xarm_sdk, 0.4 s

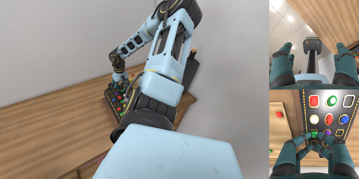R 262 -560 78, 4 -4 -100, 73 68 0, 13, tips 19 -14 131, 19 15 130, -19 10 129, -19 -10 129. L 445 -37 347, 0 0 -100, 0 -100 0, 112, tips 19 66 131, 19 -66 131, -19 -66 131, -19 66 131. Base. Head -77 44. Camera 70 -82 564, 15 -70 -70, -98 -22 0
right.set_servo_cartesian([261.7, -560.5, 78.0, 180.0, 2.9, 132.8])
right.set_gripper_position(100)
right.move_thumb(18.6, -14.5, 130.8)
right.move_index(18.6, 14.9, 130.5)
right.move_middle(-18.6, 10.2, 129.4)
right.move_ring(-18.6, -10.0, 129.5)
left.set_servo_cartesian([445.3, -37.2, 347.4, -179.9, 0.1, 0.0])
left.set_gripper_position(850)
left.move_thumb(18.6, 66.1, 131.0)
left.move_index(18.6, -66.1, 131.0)
left.move_middle(-18.6, -66.1, 131.0)
left.move_ring(-18.6, 66.1, 131.0)
base.move(0.0, 0.0, 0.0)
head.move(-77.4, 44.4)

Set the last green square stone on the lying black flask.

right.set_servo_cartesian([261.5, -560.6, 72.1, 180.0, 3.0, 132.9])
right.set_gripper_position(115)
right.move_thumb(18.6, -16.0, 130.8)
right.move_index(18.6, 16.5, 130.5)
right.move_middle(-18.6, 11.7, 129.4)
right.move_ring(-18.6, -11.5, 129.5)
left.set_servo_cartesian([445.3, -37.3, 347.4, -179.8, 0.1, 0.0])
head.move(-77.3, 44.4)
